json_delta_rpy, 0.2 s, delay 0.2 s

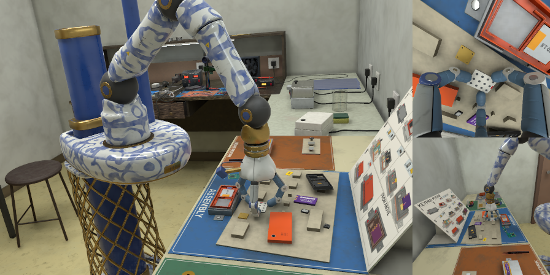R 505 95 4, 0 0 -100, -49 87 0, 39, tips 0 -27 133, 24 14 133, -24 13 133. Base. Camera 1035 -498 474, -73 61 -32, 66 74 -10

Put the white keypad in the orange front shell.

{"arm": {"position": {"x": -5.1, "y": -3.9, "z": 12.8}, "grip": 0.17}}
